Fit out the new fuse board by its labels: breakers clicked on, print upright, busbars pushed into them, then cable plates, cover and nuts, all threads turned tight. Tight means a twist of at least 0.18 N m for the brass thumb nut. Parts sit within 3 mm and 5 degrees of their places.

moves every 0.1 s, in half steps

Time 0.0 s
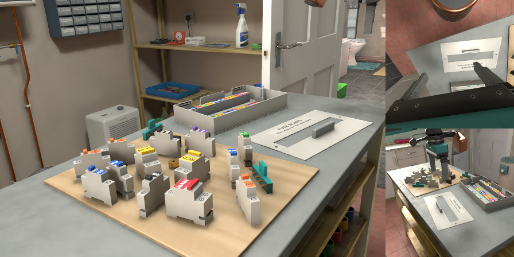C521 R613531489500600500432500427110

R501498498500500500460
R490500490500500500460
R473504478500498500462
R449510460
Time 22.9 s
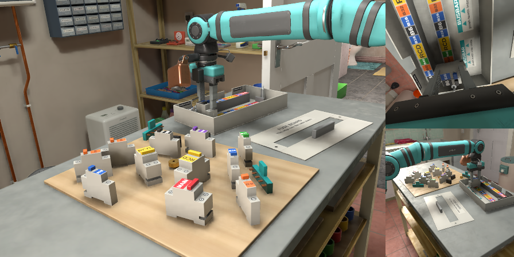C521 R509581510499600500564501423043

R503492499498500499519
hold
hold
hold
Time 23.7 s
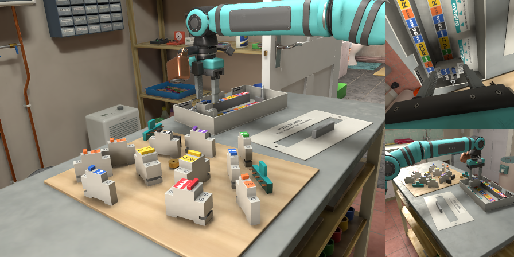C521 R509575509500600499564500423062

R510448414500510500500
R512462390500512500500
R512480381500512500500
R513490376500512500500
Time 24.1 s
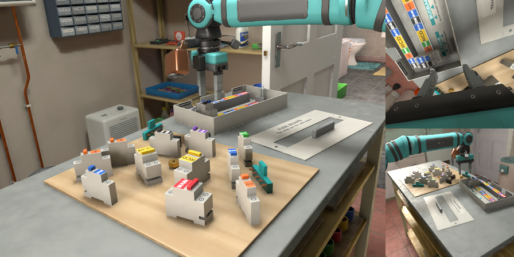C521 R511568489500600500557500418062

R513494376500514500500
R514496374500514500500
R514496374499514502500
R514498374499512502500
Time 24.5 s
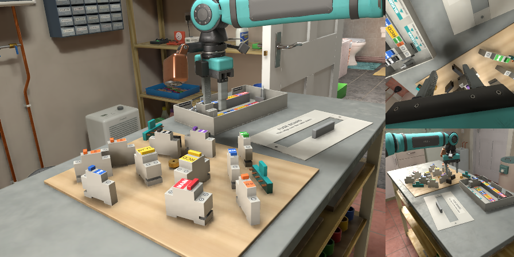C521 R513568466500600500550500413062

R514496377499512502500
R514498377498512499500
R514496377498514499500
R513496376498514499500
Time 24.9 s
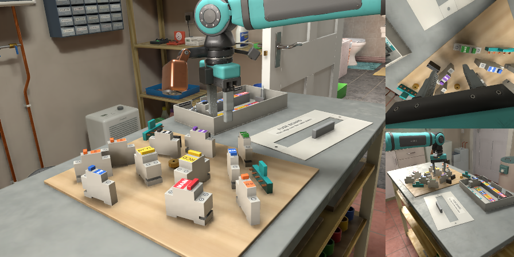C521 R515568443500600500542500409062

R513496376499514502500
R513498376499512502500
R515496375499514502500
R515498375498514499500
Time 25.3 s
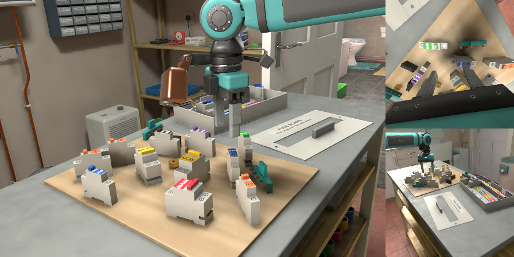C521 R517568420500600500534500406062

R514496377498514499500
R514498377500512500500
R514498377499512502500
R515498375499512502500
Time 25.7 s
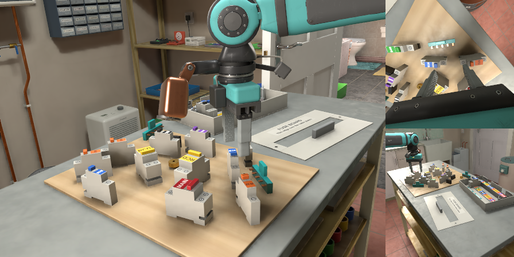C521 R519568397500600500527501404062

R512502390497512501500
R511508412498510499500
R506514444
R504516472
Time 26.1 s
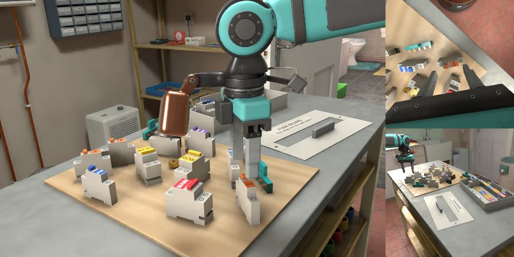C521 R521570382500600500521500402062

R502512492499502502500
hold
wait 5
R504496500
hold
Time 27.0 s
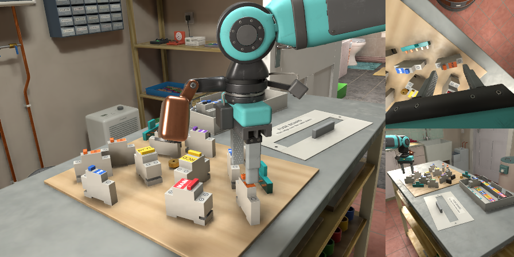C521 R520572382500600500521500402062

hold
hold
R503520502
R503540502
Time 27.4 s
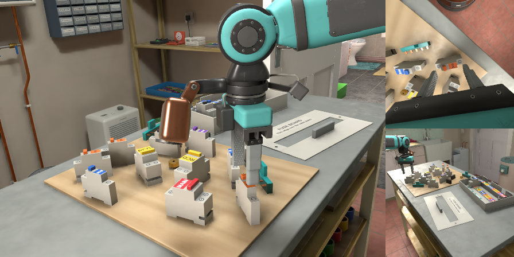C521 R521574382500600500521500402062

R503548502
R502536501
R502520501
hold
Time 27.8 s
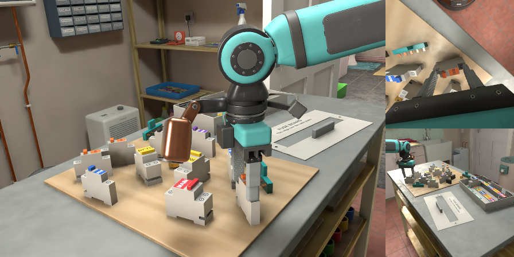C521 R521580382500600500521500402062

hold
R504496500
hold
hold
hold
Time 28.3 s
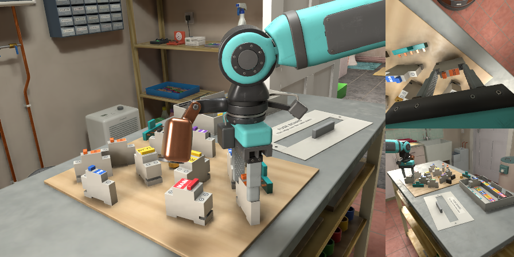C521 R521580382500600500521500402062

R503498499500500500460
R503498499500500500460
R503498499500500500460
R502498501500500500490
R502486501500500500490
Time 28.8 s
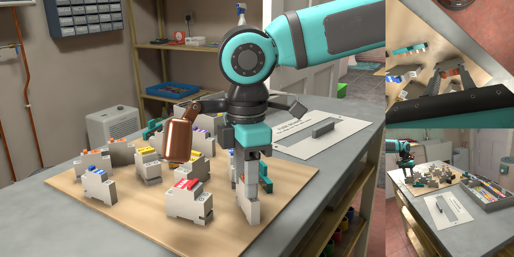C521 R521580382500600500521500402043

R502464501500500500490
R502434501
R503406502
R501398523500514500500
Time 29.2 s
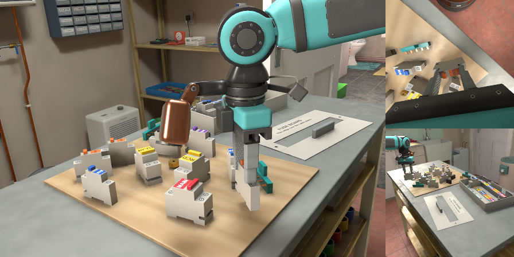C521 R521571382500600500521500402043

R500406557500534500500
R496432592500552500500
R496456613500564500500
R496476622500570500500
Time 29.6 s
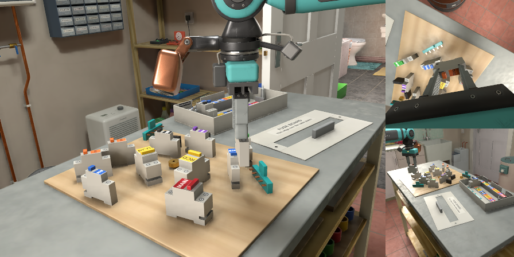C521 R520557396500600499493499400043

R495488626501574498500
R495494626503574499500
R494498628503574499500
R495498626502574501500
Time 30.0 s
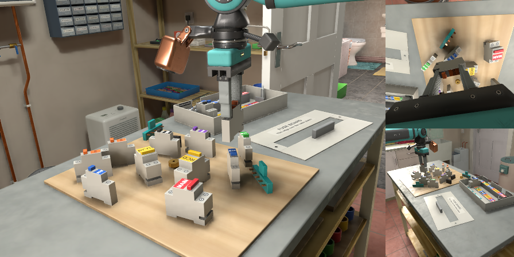C521 R518556419500600499448499415043

R494498628502574501500
R494498628503572499500
R494500628501572498500
R495500626501574498500
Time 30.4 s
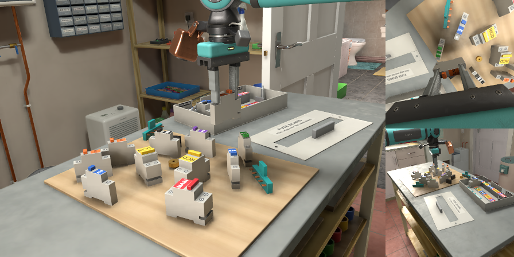C521 R517556443500600499415500447043

R494498628502574501500
R494498628502574501500
R495498626502574501500
R495500626501574498500
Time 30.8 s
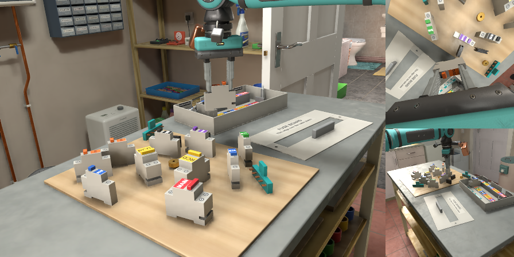C521 R516556466499600499400499492043

R495498626501572498500
R493500627500572500500
R494498625500574500500
R494500625500574500500
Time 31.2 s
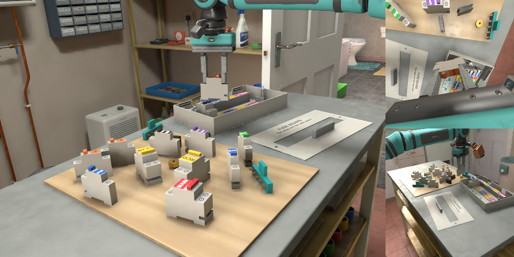C521 R514556489500600499408500538043

R495504626501572498500
R497512611501564498500
R497520586502550501500
R498522552502532501500
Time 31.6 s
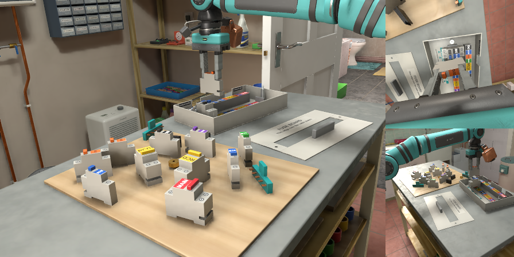C521 R513558510500600499431500572043

R501518523
R501512507
R501504498500500500500
R501500498
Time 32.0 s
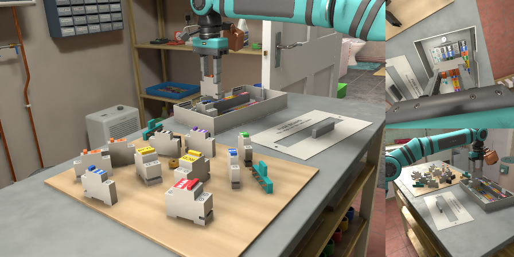C521 R513562513500600500436500577043

hold
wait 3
R500496496
hold
hold
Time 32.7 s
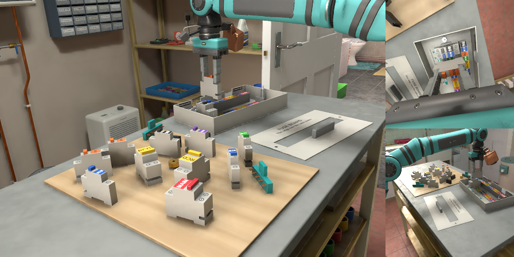C521 R513562513500600500436500577043

hold
hold
R503518499
R503540499501502498500
R501558498
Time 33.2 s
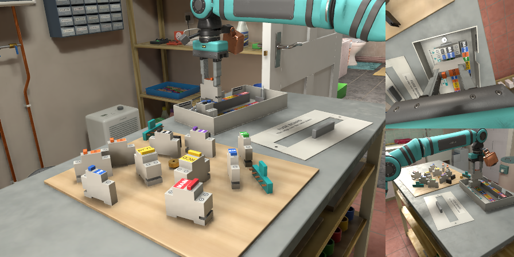C521 R513565513500600500436500577043

R499560497
R500556496
R500548496
R500538496
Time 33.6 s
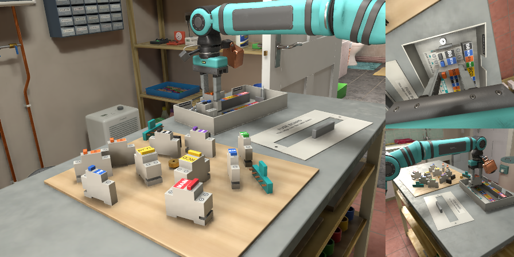C521 R513576513501600500437500577043

R501530498
R500532500
R501536498
R501540498
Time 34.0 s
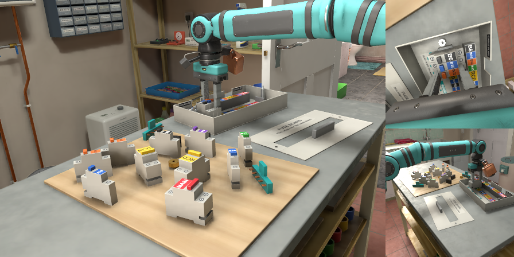C521 R513580512500600501437499577043

R500544500
R500522500
R500498500
R500492500
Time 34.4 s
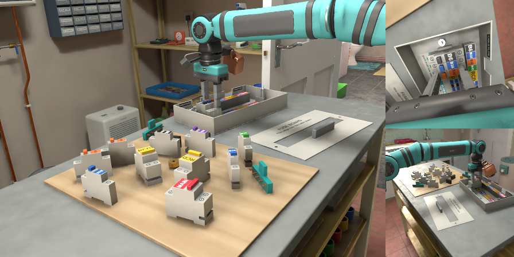C521 R513581512500600501437499577043

hold
hold
hold
R502492497498498499519
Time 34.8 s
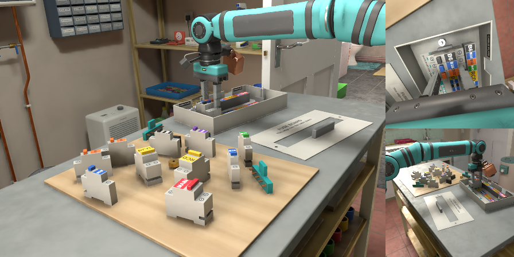C521 R512581513500600501437499578043

hold
hold
R503498499
R503486499
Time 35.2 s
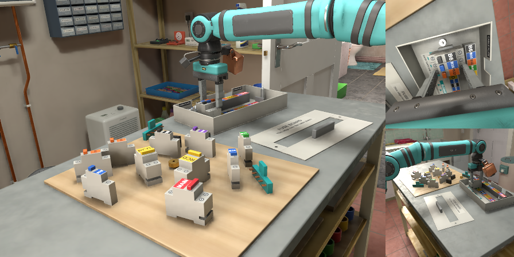C521 R512580512500600500436500577062

R503466499
R505448482500504500500
R511442456500510500500
R518448423500518500500
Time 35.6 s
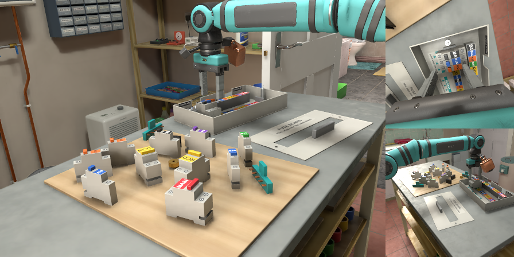C521 R513573510500600500438500579062

R524464401500522500500
R524478388500524500500
R526490384500526500500
R526494384500526500500
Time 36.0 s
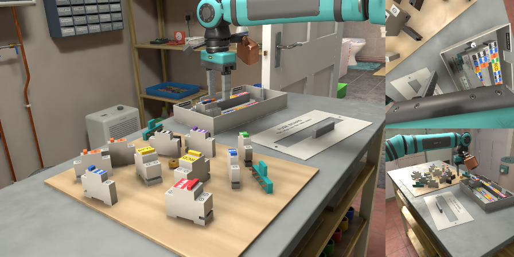C521 R518568488500600500453500588062

R526496384500526500500
R526496384500526500500
R526498384499526502500
R526498384497526501500
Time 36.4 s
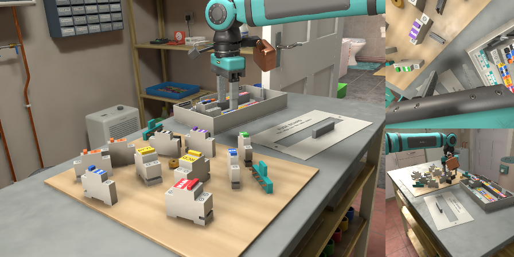C521 R522568467500600501468499595062

R529498383497526501500
R528498385498526499500
R526498384500526500500
R524502396500522500500
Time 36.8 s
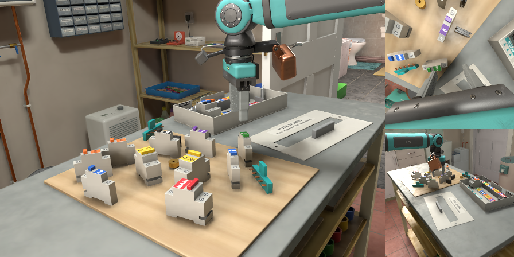C521 R527568445500600501485499599062

R519508417498518499500
R513514448497512501500
R508516474
R504512493
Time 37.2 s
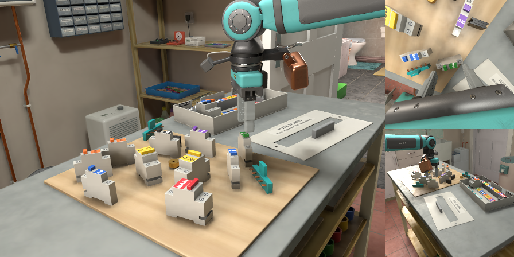C521 R529571436500600500492500600062

hold
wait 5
R504498500
hold
hold
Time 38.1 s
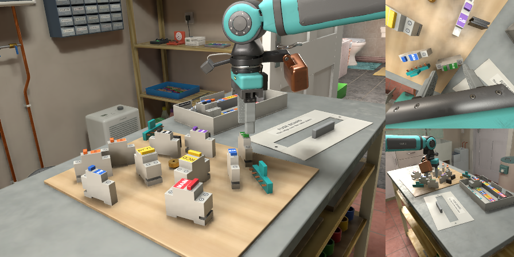C521 R529572436500600500492500600062

hold
R502518501
R504536500
R504546500
